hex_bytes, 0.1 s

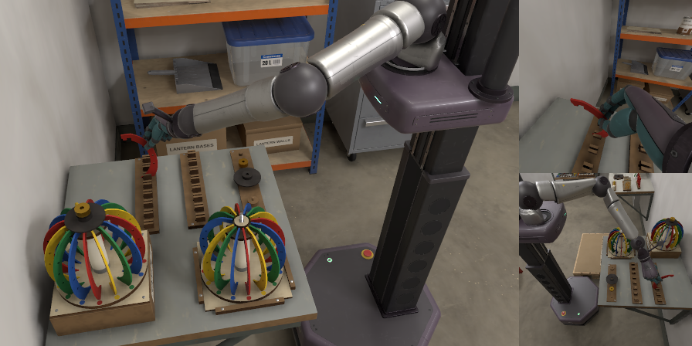R -294 854 1052, -57 82 -4, -15 -5 99, 0, tips 15 39 124, 24 53 125, 7 53 125, -9 38 59, -21 40 53. Base. Camera 991, 1 67 74, 100 -1 0

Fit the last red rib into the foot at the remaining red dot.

85180778E800800800FFD800800800800800800800800800800800800800800800800800800
